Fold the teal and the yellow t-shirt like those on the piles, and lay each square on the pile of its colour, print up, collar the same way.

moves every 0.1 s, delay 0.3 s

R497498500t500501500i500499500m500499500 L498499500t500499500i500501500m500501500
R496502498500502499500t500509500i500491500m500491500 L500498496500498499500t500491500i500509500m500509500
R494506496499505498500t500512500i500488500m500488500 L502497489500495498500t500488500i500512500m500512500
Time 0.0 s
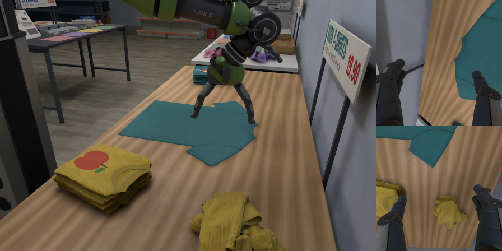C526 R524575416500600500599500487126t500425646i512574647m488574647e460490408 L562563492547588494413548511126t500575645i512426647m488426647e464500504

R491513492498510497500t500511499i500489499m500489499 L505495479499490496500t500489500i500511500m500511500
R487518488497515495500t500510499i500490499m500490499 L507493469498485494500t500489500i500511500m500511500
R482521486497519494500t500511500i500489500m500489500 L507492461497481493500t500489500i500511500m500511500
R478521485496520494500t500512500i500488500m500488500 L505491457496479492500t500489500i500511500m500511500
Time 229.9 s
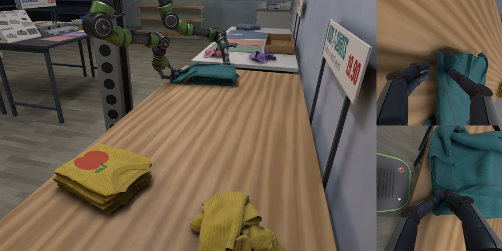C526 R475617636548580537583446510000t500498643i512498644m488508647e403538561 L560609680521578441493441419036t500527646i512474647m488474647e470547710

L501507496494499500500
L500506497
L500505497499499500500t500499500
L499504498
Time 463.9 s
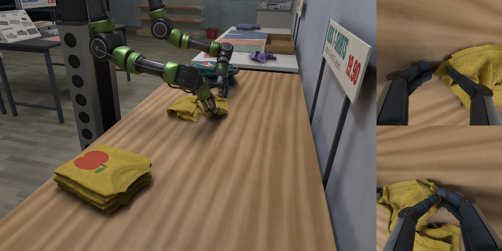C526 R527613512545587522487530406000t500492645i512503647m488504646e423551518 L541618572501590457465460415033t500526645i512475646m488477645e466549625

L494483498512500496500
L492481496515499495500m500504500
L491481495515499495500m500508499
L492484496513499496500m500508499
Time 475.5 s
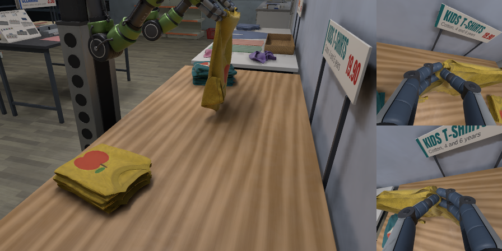C526 R529522514580559508487530405000t500492645i512503647m488504646e422551519 L547522574563559450460470413000t500508645i512497647m488495647e454551628

hold
hold
hold
hold
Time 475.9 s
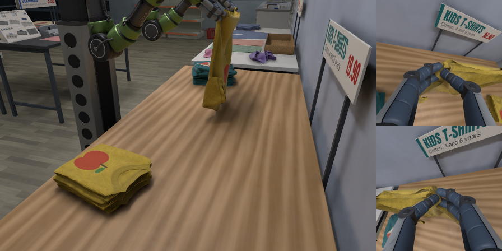C526 R529522514580559508487530405000t500492645i512503647m488504646e422551519 L547522574563559450460470413000t500508645i512497647m488495647e454551628

hold
hold
hold
hold
hold
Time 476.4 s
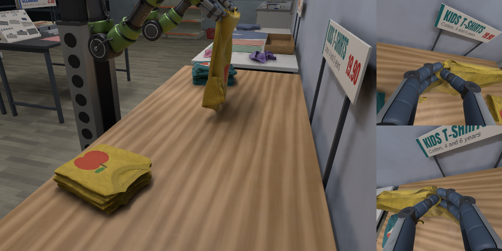C526 R529522514580559508487530405000t500492645i512503647m488504646e422551519 L547522574563559450460470413000t500508645i512497647m488495647e454551628

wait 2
B499500500
B494498500
B486494500
B476489500
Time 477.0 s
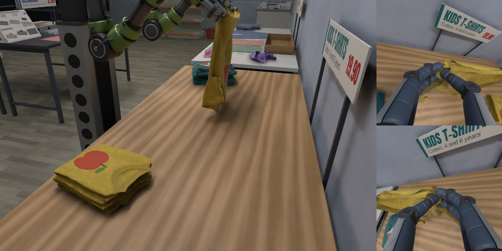C526 R529522514580559508487530405000t500492645i512503647m488504646e422551519 L547522574563559450460470413000t500508645i512497647m488495647e454551628

B467485500
L494497499 B458482500
B451479500
B446477500
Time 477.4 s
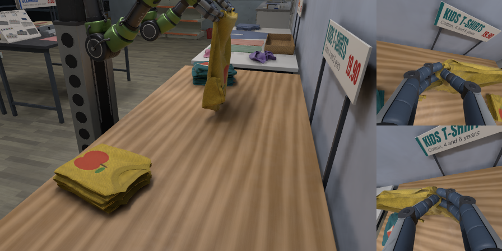C526 R522522513580560508487530405000t500492645i512503647m488504646e412551518 L540522574563559450460470413000t500508645i512497647m488495647e444551626

B442475500
B438473500
B435472499
B434472499
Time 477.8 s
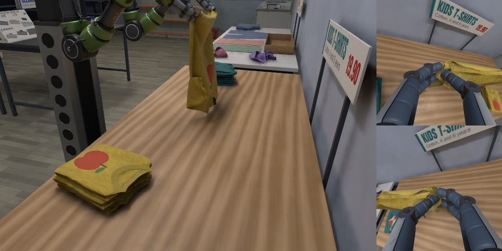C526 R499522510580559508487530405000t500492645i512503647m488504646e389551515 L517522571563559450460470413000t500508645i512497647m488495647e421551624

B434472500
B436472500
B439474500
B444476500
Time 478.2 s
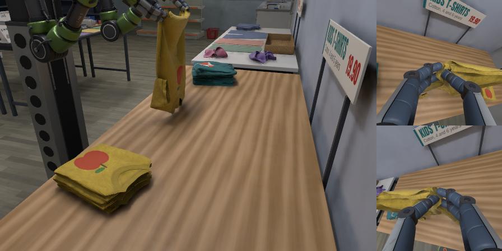C526 R470522506580559508487530405000t500492645i512503647m488504646e359551511 L488522567563559450460470414000t500508645i512497647m488495647e391551620

B450478500
B457481500
B464485500
B472489500
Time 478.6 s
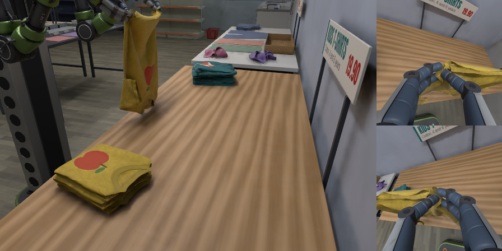C526 R442522503580559508487530405000t500492645i512503647m488504646e334551508 L460522563563559450460470413000t500508645i512497647m488495647e366551617

B481492500
B491496500
hold
hold
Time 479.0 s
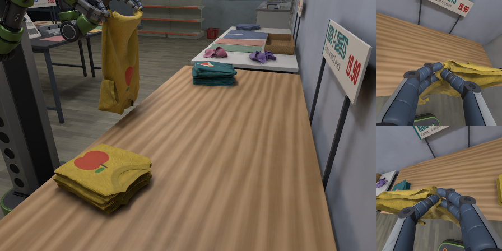C526 R427522501580559508487530406000t500492645i512503647m488504646e320551507 L445522561563559450460470413000t500508645i512497647m488495647e352551615

hold
hold
hold
hold
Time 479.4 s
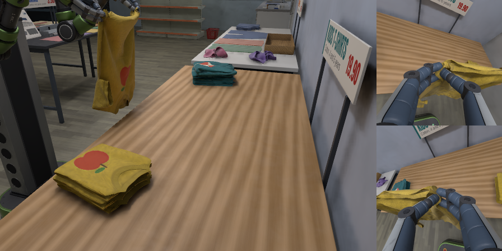C526 R427522501580559508487530405000t500492645i512503647m488504646e320551506 L445522561563559450460470413000t500508645i512497647m488495647e352551615

hold
hold
hold
hold
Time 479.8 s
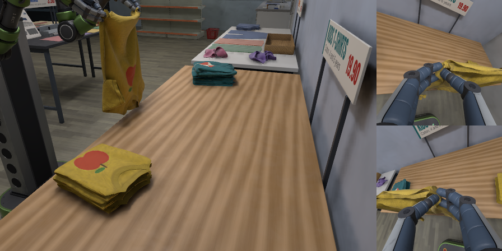C526 R426522501580559508487530405000t500492645i512503647m488504646e320551507 L444522562563559450460470413000t500508645i512497647m488495647e352551615

hold
hold
hold
hold
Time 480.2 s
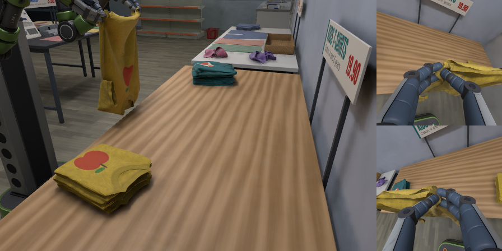C526 R427522501580559508487530405000t500492645i512503647m488504646e320551507 L445522562563559450460470413000t500508645i512497647m488495647e352551615

R495502502 L495502502
R489504503500500501500 L489504504
R480508506 L480508507500500501500
R473511507500500502500 L473511509501501502500
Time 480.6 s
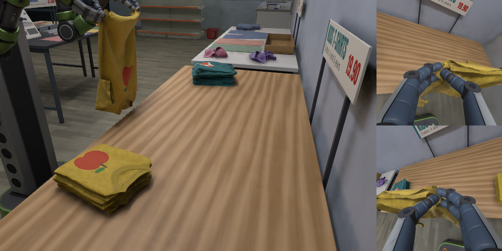C526 R426522501580559508487530405000t500492645i512503647m488504646e319551507 L444522562563559450460470413000t500508645i512497647m488495647e351551615

R469514508 L470514510
R469517508501500502500 L470516510501501502500
R471520508501500502500 L472520510501500502500
R474522507501499502500 L474522509501500503500
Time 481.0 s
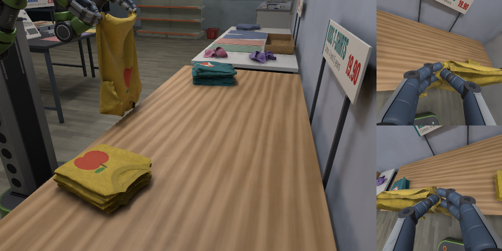C526 R420525503579560508486530405000t500492645i512503647m488504646e312551510 L438525564562560450460470414000t500508645i512497647m488495647e343551616

R477525506501499503500 L477526508
R480528505 L480528507501501503500
R484531504501500503500 L484530505501501503500
R487532503501500503500 L488532505501501503500
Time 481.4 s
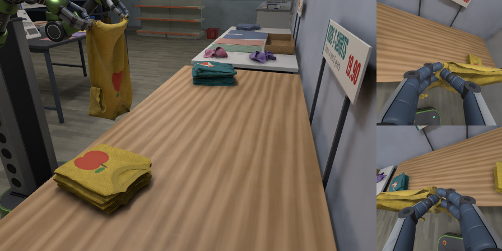C526 R411532505578562508486530406000t500492645i512503647m488504646e300551516 L430531567561562451460470413000t500508645i512497647m488495647e331551618

R490533502 L491533504501500503500
R492534502500499503500 L493534503501500503500
R494535501500499503500 L494535502
R495534501501499503500 L496534502501501502500
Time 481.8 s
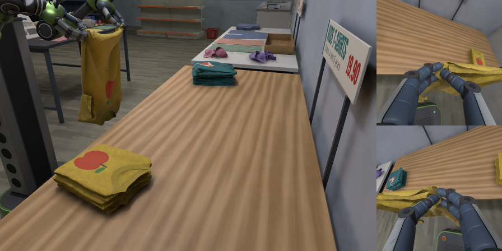C526 R406542506576564509486531406000t500492645i512503647m488504646e292549520 L425542568558565451461469413000t500508645i512497647m488495647e321549619

R496530500 L497530502501501502500
R497523500501500502500 L497523501
R499514500 L498514501
hold
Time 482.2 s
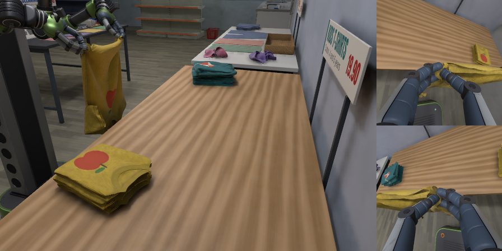C526 R404553507574567511486531406000t500492645i512503647m488504646e288548523 L423553569556567451461469413000t500508645i512497647m488495647e317548619

hold
hold
hold
L499499500
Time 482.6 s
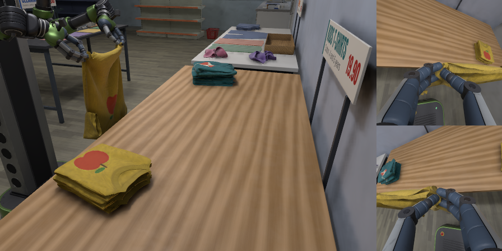C526 R404558506573568511485531406000t500492645i512503647m488504646e287548523 L423558569555567451461469413000t500508645i512497647m488495647e316548619

hold
R499499500
hold
hold
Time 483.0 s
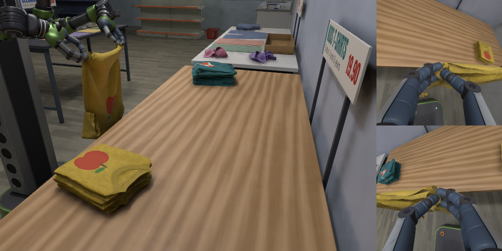C526 R404558507573568511485531406000t500492645i512503647m488504646e287548523 L423558569555567451461469413000t500508645i512497647m488495647e316548619

hold
hold
hold
hold
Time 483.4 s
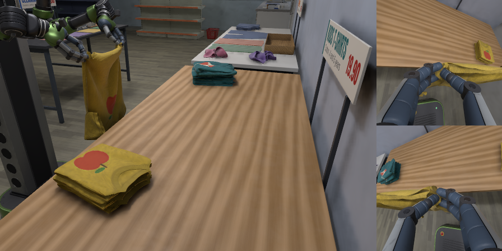C526 R404558506573568511485531406000t500492645i512503647m488504646e287548523 L423558569555567451461469413000t500508645i512497647m488495647e316548619

hold
hold
hold
hold
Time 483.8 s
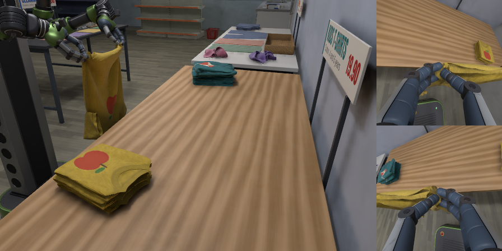C526 R404558506573568511485531406000t500492645i512503647m488504646e287548523 L423558569555567451461469413000t500508645i512497647m488495647e316548619

hold
hold
hold
hold
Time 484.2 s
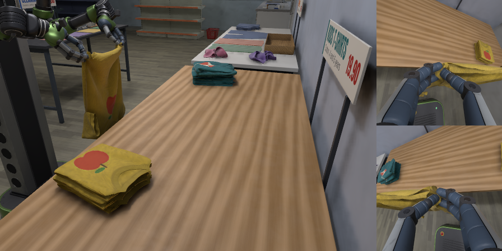C526 R404558506573568511485531406000t500492645i512503647m488504646e287548523 L423558569555567451461469413000t500508645i512497647m488495647e316548619

hold
hold
hold
hold
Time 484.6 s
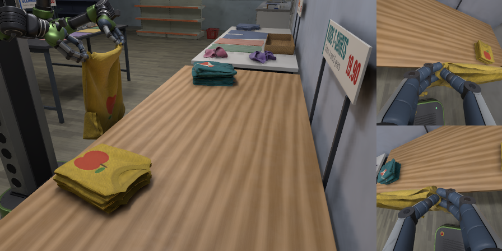C526 R404558506573568511485531406000t500492645i512503647m488504646e287548523 L423558569555567451461469413000t500508645i512497647m488495647e316548619

hold
hold
hold
hold
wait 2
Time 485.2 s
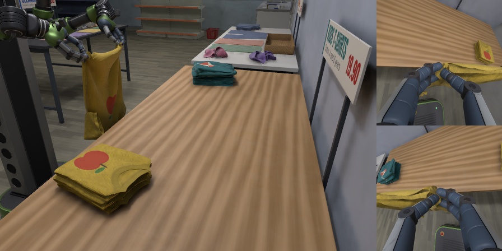C526 R404558506573568511485531406000t500492645i512503647m488504646e287548523 L423558569555567451461469413000t500508645i512497647m488495647e316548619

hold
hold
hold
hold
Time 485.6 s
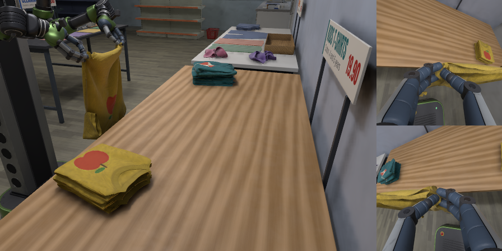C526 R404558506573568511485531406000t500492645i512503647m488504646e287548523 L423558569555567451461469413000t500508645i512497647m488495647e316548619

hold
hold
hold
hold
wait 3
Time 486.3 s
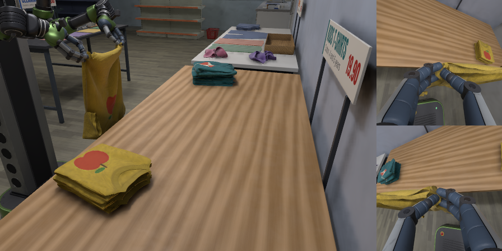C526 R404558506573568511485531406000t500492645i512503647m488504646e287548523 L423558569555567451461469413000t500508645i512497647m488495647e316548619

hold
hold
hold
hold
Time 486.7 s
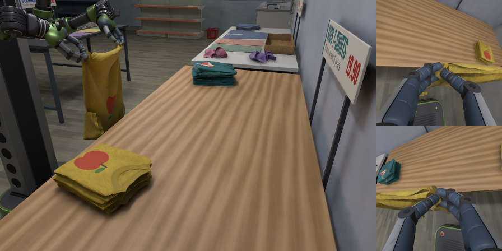C526 R404558506573568511485531406000t500492645i512503647m488504646e287548523 L423558569555567451461469413000t500508645i512497647m488495647e316548619

B508500500
B522501500
B535501499
B539501499
B534501499
B520501500
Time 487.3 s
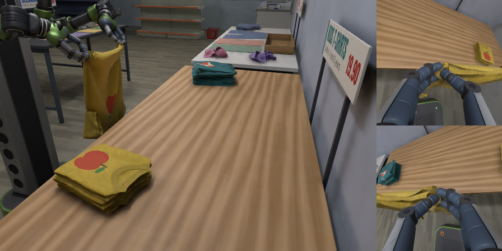C526 R409557505573567511485531406000t500492645i512503647m488504646e294548521 L428557568556567451461469413000t500508645i512497647m488495647e323548617

B508506500
B504518500
B508531500
B510535500
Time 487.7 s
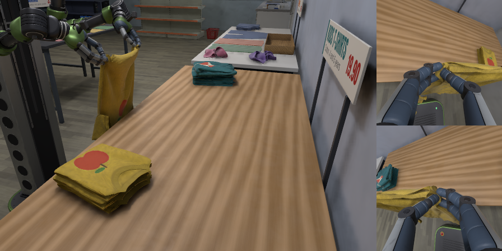C526 R423559501572568511485531406000t500492645i512503647m488504646e304548519 L442559564555568451461469413000t500508645i512497647m488495647e332548615

B509527500
B507514500
B511510500
B519516500
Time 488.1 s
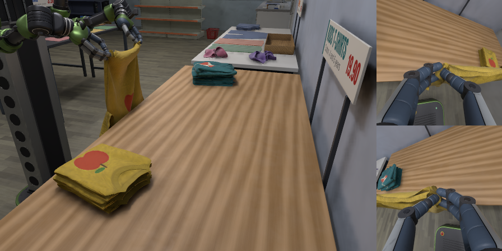C526 R427557515573568510485531406000t500492645i512503647m488504646e311548530 L446558578555567451461469414000t500508645i512497647m488495647e339548626

B526523500
B525523500
B516516500
hold
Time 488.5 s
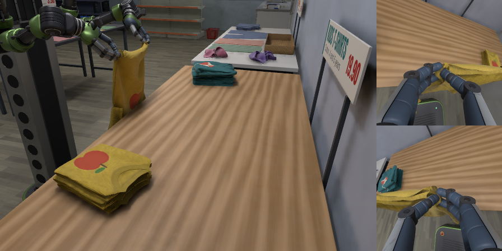C526 R434558515573567511485532406000t500492645i512503647m488504646e319548534 L453557578556567451460470413000t500508645i512497647m488495647e348548630

hold
hold
hold
hold
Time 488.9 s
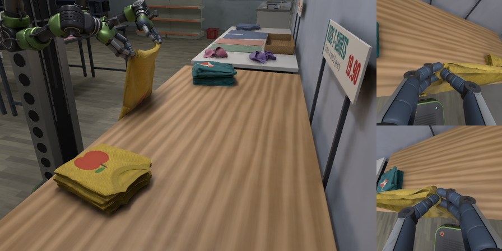C526 R443558522572568510485531406000t500492645i512503647m488504646e324548538 L462558585555568451461468414000t500508645i512497647m488495647e353548633

hold
hold
hold
hold
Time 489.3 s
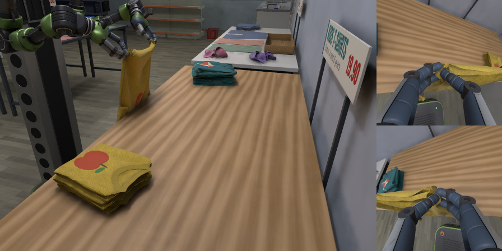C526 R440558520573567511485531406000t500492645i512503647m488504646e324548537 L459558582555567451461469413000t500508645i512497647m488495647e353548633

hold
hold
hold
hold
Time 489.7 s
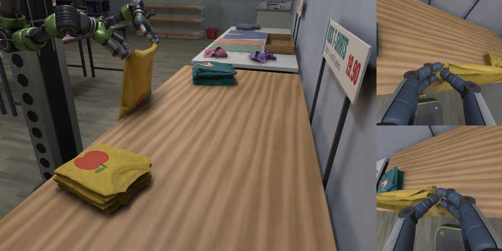C526 R441558520573568511485531406000t500492645i512503647m488504646e324548537 L460558583555567451461469413000t500508645i512497647m488495647e353548633

hold
hold
hold
hold
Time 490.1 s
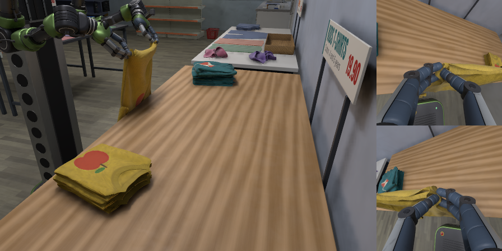C526 R441558520573568511485531406000t500492645i512503647m488504646e324548537 L460558583555567451461469413000t500508645i512497647m488495647e353548633

hold
hold
hold
hold
